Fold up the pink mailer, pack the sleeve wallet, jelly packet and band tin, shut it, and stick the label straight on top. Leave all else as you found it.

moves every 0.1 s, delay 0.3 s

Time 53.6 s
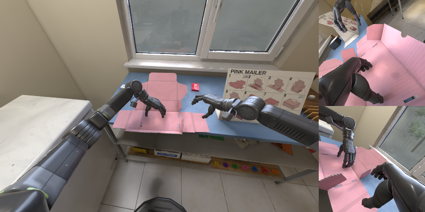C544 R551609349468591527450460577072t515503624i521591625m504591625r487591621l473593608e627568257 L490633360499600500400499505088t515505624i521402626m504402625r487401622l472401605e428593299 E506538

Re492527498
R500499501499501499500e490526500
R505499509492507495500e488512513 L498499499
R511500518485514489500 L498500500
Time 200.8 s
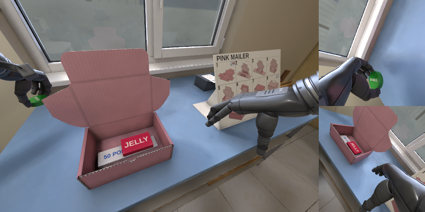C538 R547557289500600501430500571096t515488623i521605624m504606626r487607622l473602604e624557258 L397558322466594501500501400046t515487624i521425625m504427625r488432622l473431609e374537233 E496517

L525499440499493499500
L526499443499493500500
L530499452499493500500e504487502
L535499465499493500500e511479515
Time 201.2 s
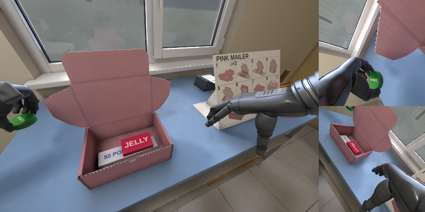C537 R547558290500600500430500571096t515488623i521605624m504606626r487607622l473602604e624557258 L407559297466594498510501401046t515487624i521425625m504427625r488432622l473431609e370538224 E496517

L543500485498493500500e520470532
L550500501498493499500e532465545
L556501514499493499500e543458547
L559502522500493500500e553456545
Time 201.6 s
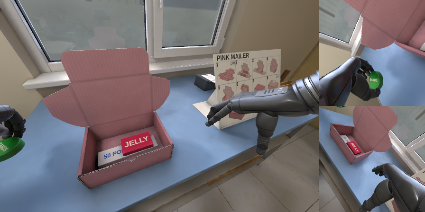C538 R547557289500600500430500571096t515488623i521605624m504606626r487607622l473602604e624557258 L419558278466594495520502402046t515487624i521425625m504427625r488432622l473431609e371534224 E496517

L559501526500494500500e558460540
L556502525500494500500e559472538
L547508520500495500500e551483531
L536518515500496499500e541489521
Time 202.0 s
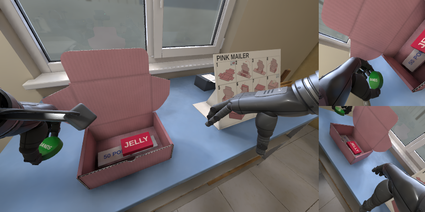C538 R546557289500600500430500571096t515488623i521605624m504606626r487607622l473602604e623557258 L441559282467594490530500404046t515487624i521425625m504427625r488432622l473431609e388517242 E496517

L520530509501498499500e523500516
L507539503e511510515
L500538499e504515514
L499531499e504514512
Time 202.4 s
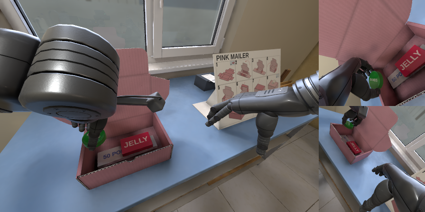C538 R546557289500600500430500571096t515488623i521605624m504606626r487607622l473602604e623557258 L459562290467594487536500407046t515487624i521425625m504427625r488432622l473431609e409508255 E496517

L500523499e502511509
L500519499t500488499i500508499m501504499e502508507
L499511499t500496500i500503500m500501500e501507505
L499503499t500501500i500499500m500499500l500499500e500503502
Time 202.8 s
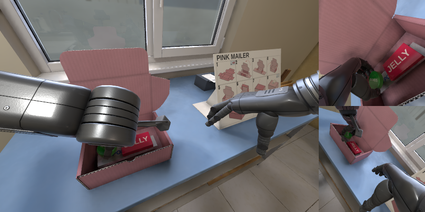C538 R546557289500600501430500571096t515488623i521605624m504606626r487607622l473602604e623557258 L463578292468594487537500407046t515487624i521425625m504427625r488432622l473431609e412512260 E496517

Lt500501500i500499500m500499500r500498500l500498500
Lt500501500i500498500m500498500r500497500l500497500
Lt500502500i500498500m500497500r500496500l500497500
Lt500505500i500494500m500493500r500493500l500493500
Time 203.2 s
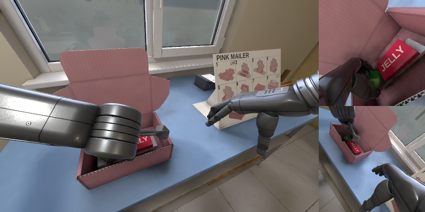C538 R546557289500600501430500571096t515488623i521605624m504606626r487607622l473602604e623557258 L463584292468594488537501407048t515488625i521424626m504426626r488432622l473430609e413515262 E496517

Lt500507500i500491500m500489500r500484500l500484500
Lt500504500l500485500
Lr500490499
Lt500499500
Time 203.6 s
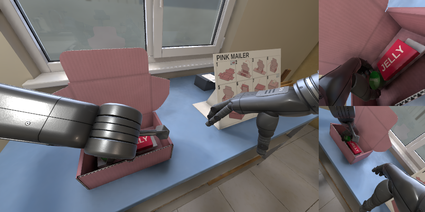C538 R546557289500600501430500571096t515488623i521605624m504606626r487607622l473602604e623557258 L463584292468594488537500407054t515491625i521420626m504422626r488427622l473426609e413515262 E496517

Ll500499500
hold
hold
L499480499
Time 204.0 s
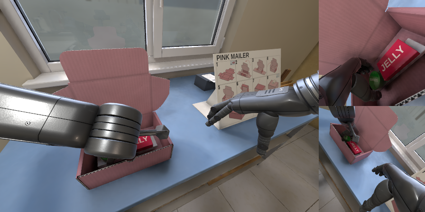C538 R546557289500600501430500571096t515488623i521605624m504606626r487607622l473602604e623557258 L463584292468594488537500407066t515494625i521413626m504413626r488412621l473411609e413515262 E496517

L499460499
L500449498
L499451496500500499500t500503500i500496500m500496500r500497500l500497499e495482483
L496454487500504496500t500506500i500494500m500493500r500494500l500495498e486484477
L493456477501510493500
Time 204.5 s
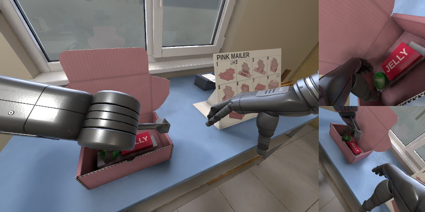C538 R546557289500600500430500571096t515488623i521605624m504606626r487607622l473602604e623557258 L463576292468594488537501407066t515494625i521413626m504413626r488412621l473410609e412512259 E496517

L488457467501514490500
L484458465501517488500
L478460475501518487500
L472462489502518487500
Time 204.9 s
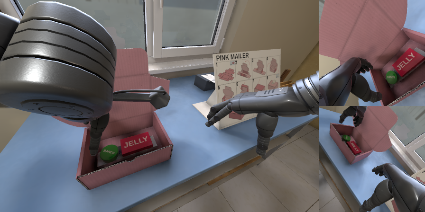C538 R546557289500600500430500571096t515488623i521605624m504606626r487607622l473602604e623557258 L462557288472596490531499405076t515499625i521408626m504407626r487407621l473407608e406505250 E496517

L465463505501518486500
L463467514501516488500e468536484
L474479512501510492500
L490492505
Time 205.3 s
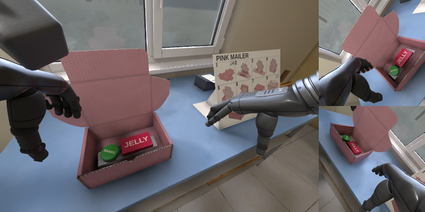C537 R546557290500600501430500571096t515488623i521605624m504606626r487607622l473602604e623557258 L455541278488599498506499400078t515500625i521407626m504406625r487406621l473407608e387512235 E496517

hold
hold
L500499499
R500496498 L500496498
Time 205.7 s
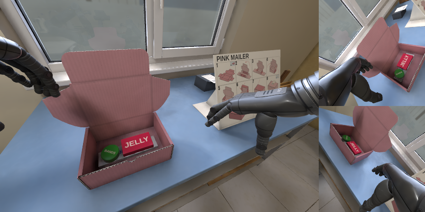C537 R547558290500600500430500571096t515488623i521605624m504606626r487607622l473602604e624557258 L445532283501600500491500400078t515500625i521407626m504406625r487406621l473407608e379522231 E496517

R500489497501500500500e497495500 L500489496501500500500e502499508
R500480497e496487498 L500481495e503495510
R500473497501500500500e496480495 L500474496501501500500e504488509
R500471497e495477495 L500471497e506484507
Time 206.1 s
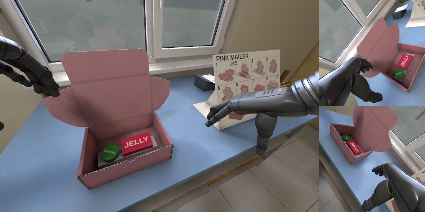C537 R547557290500600500430500571096t515488623i521605624m504606626r487607622l473602604e623557258 L445532283500600500491500400078t515500625i521407626m504406625r487406621l473407608e379522231 E496517

R500471499e495476495 L500470499e507482506
R500474500e496478495 L500474500e506483504
R500478500e497479494 L500478500e505483501
R500480499e498481493 L500481500e503484499
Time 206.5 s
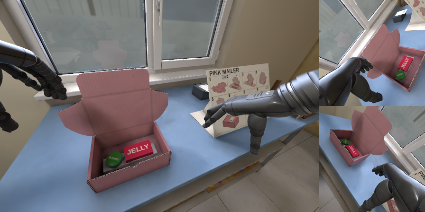C534 R546559296500600502430499571096t515488623i521605624m504606626r487607622l473602604e621562265 L444534289500600502490502400078t515500625i521407626m504406625r487406621l473407608e380530242 E496517

R500480499e498481493 L500481499e504485500
R499479500e497481493 L500480500e504485501
R499479501e497480494 L500479501e505484501
R500481501e497482494 L500481501e505486502
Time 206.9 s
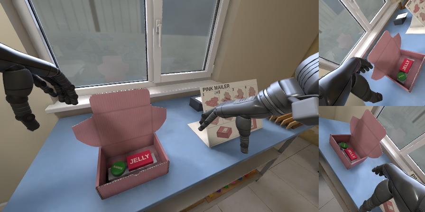C530 R545563305500600501429499571096t515488623i521605624m504606626r487607622l473602604e619566271 L443538297500600501490501400078t515500625i521407626m504406625r487406621l473407608e381536251 E496517

R500485501e498485493 L500485501e505490503
R500491501499500500500e498489494 L500491501499500500500e504495504
R500497500e499496497 L500497501e504501505
hold
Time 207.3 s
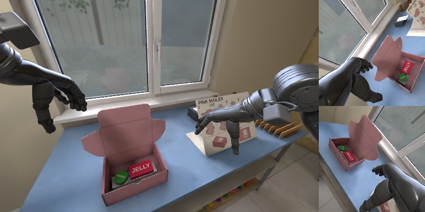C527 R544567314500600501429499571096t515488623i521605624m504606626r487607622l473602604e617570276 L443542306500600501490501400078t515500625i521407626m504406625r487406621l473407608e382542259 E496517

R500499500
hold
hold
L500498498
